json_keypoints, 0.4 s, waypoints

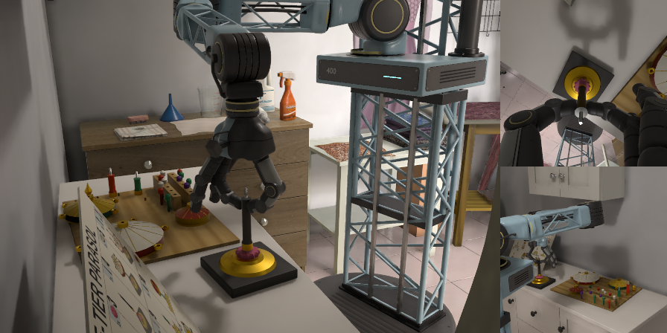R 694 217 934, 0 0 -100, 30 -95 0, 11, tips 0 -22 158, 30 94 177, 0 13 159, -30 95 176. Base. Camera 1205 898 1283, -58 -76 -30, -79 61 -2
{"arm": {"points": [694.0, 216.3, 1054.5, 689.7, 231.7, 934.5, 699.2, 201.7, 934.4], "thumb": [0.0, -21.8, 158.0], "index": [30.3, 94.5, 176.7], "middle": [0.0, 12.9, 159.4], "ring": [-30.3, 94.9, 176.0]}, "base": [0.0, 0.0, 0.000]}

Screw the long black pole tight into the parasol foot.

{"arm": {"points": [695.0, 214.2, 1058.3, 694.3, 224.6, 938.3, 694.5, 204.6, 938.2], "thumb": [0.0, -14.7, 154.9], "index": [30.3, 94.4, 176.7], "middle": [0.0, 6.0, 156.2]}}
